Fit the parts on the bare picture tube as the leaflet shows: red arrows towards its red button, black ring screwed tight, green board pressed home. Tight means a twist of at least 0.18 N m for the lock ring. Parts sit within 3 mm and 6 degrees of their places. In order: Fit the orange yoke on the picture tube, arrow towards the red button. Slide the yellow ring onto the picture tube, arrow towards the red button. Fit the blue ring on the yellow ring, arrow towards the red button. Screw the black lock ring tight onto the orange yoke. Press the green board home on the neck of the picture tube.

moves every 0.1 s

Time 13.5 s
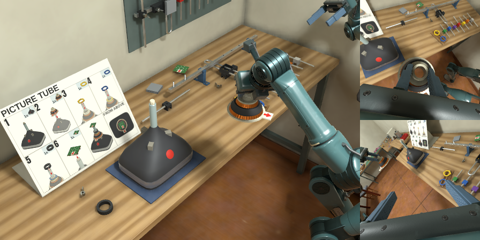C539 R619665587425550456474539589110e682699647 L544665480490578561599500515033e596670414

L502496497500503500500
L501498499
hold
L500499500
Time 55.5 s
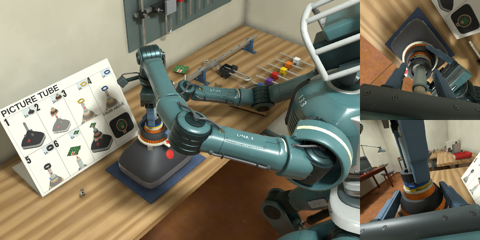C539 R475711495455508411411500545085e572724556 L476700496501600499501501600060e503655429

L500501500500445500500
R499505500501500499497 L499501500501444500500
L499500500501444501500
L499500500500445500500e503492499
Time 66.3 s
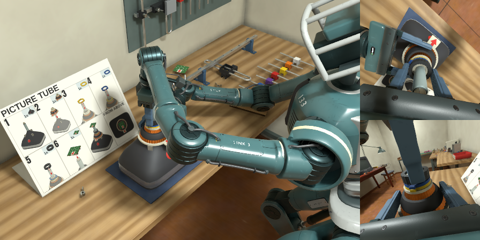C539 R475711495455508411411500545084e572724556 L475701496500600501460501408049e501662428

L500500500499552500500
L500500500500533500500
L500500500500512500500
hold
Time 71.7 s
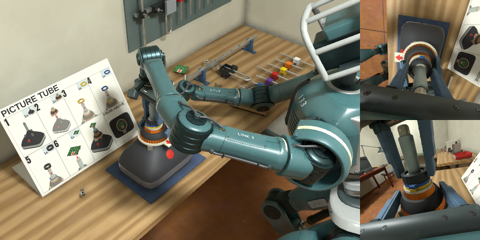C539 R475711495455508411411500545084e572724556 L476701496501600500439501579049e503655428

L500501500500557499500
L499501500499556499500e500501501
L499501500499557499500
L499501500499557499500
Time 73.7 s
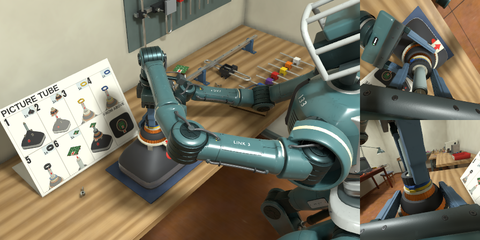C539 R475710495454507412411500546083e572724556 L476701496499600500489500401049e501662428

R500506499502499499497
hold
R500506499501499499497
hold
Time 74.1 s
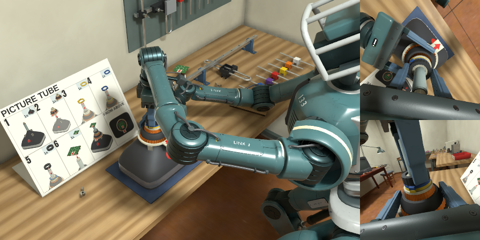C539 R475710495454507412411499546083e572724556 L476701496499600500488500401049e501662428

hold
R500506499502499499524 L499501501500501500521
hold
R500505500
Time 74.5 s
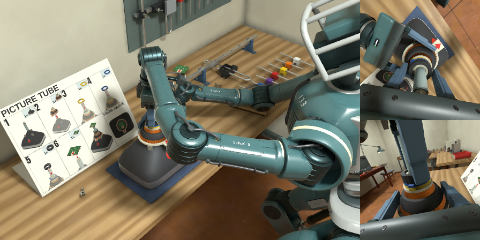C539 R475712495454508411411499546094e572724556 L475701497499600500487500401060e501662428

R500500500500500499500
R500500500
hold
hold
hold
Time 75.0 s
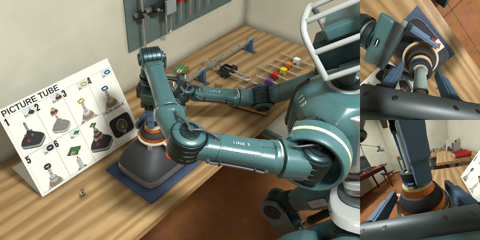C539 R475712495454509411411500546106e572724556 L475701497499600500487500401070e501662428

R508497514 L500483500
R515495529 L500465500
R519494542500502499500 L501452500e509467508
R519494547501505497473 L500452499500498499500e513460508
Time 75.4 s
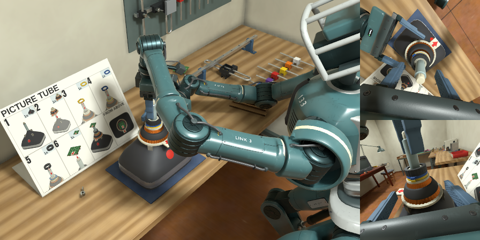C539 R480711505453509412412501547106e577725564 L475689497500600500487500401070e503655430

R515497550502510493500 L497462497502492497500e510472506
R509501551503514491500 L495477495504487495500e504488502
R506503552504515490500 L490494491504484493500
R505503553504515490500 L487504488505483493500
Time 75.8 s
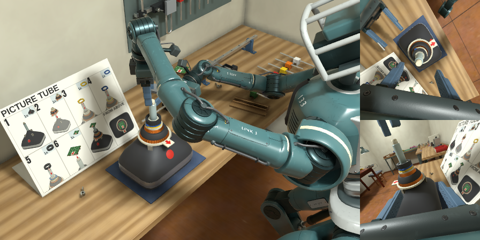C539 R485710527440520422422508562079e588724578 L473678494506600505504505400070e506648431

R505504553503515490500 L486510487505483493500
R505504553503516490500e520490522 L485511487505483493500
R506503553504516490500 L485511488505484493500
R506504553504515490500 L485511488505484493500
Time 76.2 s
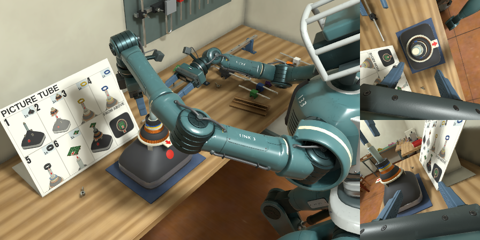C539 R487712550428533439441515579079e597719589 L467682489514598515529511405070e504653426

R506504553504515490500 L485510487505483493500
R507505554504516490500 L485511487505483493500
R507505554504516490500 L485510487505483493500
R507507553504515490500 L485510488505484493500
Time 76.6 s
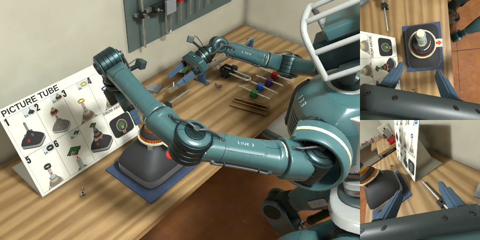C539 R490714572422547459462517591079e603713596 L461687484519595526553513416070e503657421

R507508554504515490500 L485510487505483493500
R508509554504516490500 L485511487505483493500
R509510554504516490500 L484510487505483493500
R509511552503516490500 L484510488504484493500
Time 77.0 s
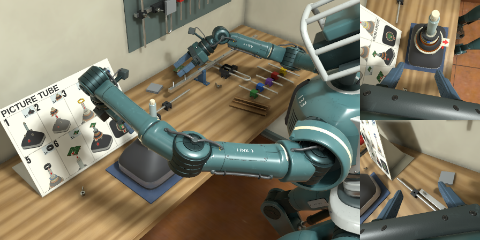C539 R493718595423560480486515598079e606707599 L454691478521590538573512433070e502661416

R508513553503516490500 L484510488504484493500
R509515553504516489500 L484510488505484493500
R509515552504515490500 L484509488505483494500
R509516550504515490500 L484509487505483494500
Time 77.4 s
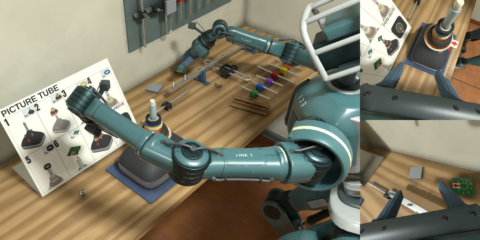C539 R497723617431572500511511599079e605703601 L448695473519585549588507453070e502665413

R510518550504516490500 L484510487505483493500
R510518548504515490500 L484510487505484493500
R508515539503512492500 L487508491504488495500
R505510527503509494500 L491504494502492497500
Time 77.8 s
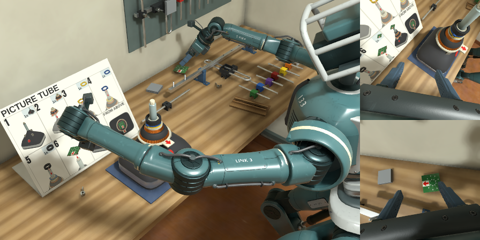C539 R500731637443580517532503595079e600699600 L441699468515580558596501474070e502669410

R503507517502506496500 L494503496501495498500
R502504508 L497502498501497499500
R501501504
R500500501
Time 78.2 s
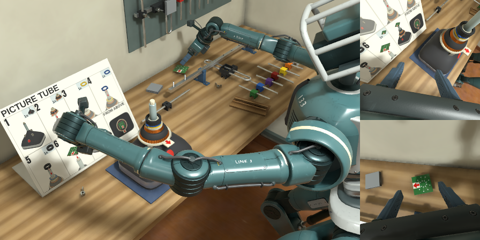C539 R501733642447582521537500593079e598698599 L440700466513579560598500479070e502669410

hold
hold
R496510502500500499500
R493521504
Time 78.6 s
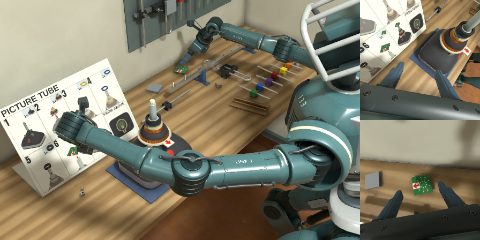C539 R501734642447582521537500593079e597698599 L440700466513579560598500479070e502669410

R491526504500500498500
R491524504
R492519503
R494515503
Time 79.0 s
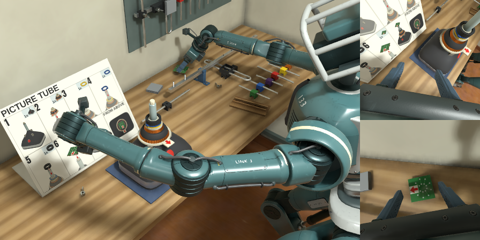C539 R497744644449583521537500593079e590699595 L440700466513579560598500479070e502669410

R495513503
R495512502
R497507501
R499502500
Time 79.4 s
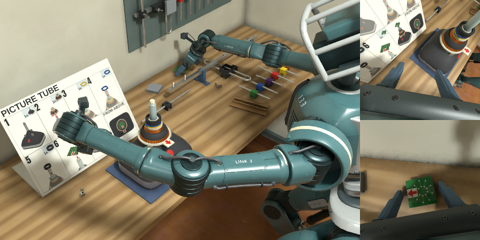C539 R495749644448583521537500593079e586700592 L440700467513579560598500479070e502669410

hold
R501500500500501499460
R500500501500501500460
R500500500500500500460
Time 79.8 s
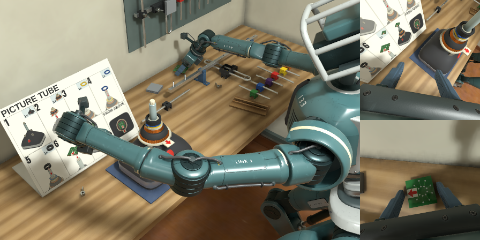C539 R495749644449583521538499593068e586699592 L440700466513579560598500479070e502669410

R500500500500500500460
R500500500500500500460
R500500500500500500490
R500500500500500500490
R500500500500500500490
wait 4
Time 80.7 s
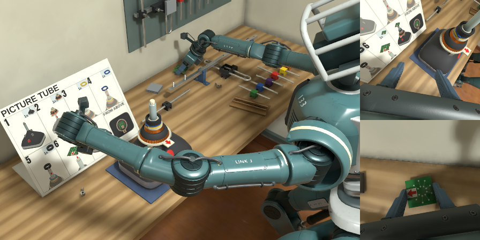C539 R495749644449583521537499593057e586700592 L440700467513579560598500479070e502669410

R504485498
R506470494500499500500
R506464482499495500500
R501466468499491500500
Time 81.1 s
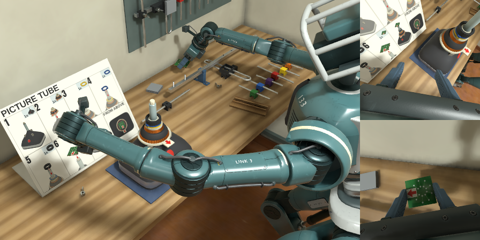C539 R497737639448583519533500594057e592698596 L440700467513579560598500479070e502669410

R498470457500489500500
R496473450500487500500
R494476447500486500500e503502501
R494476447499486500500
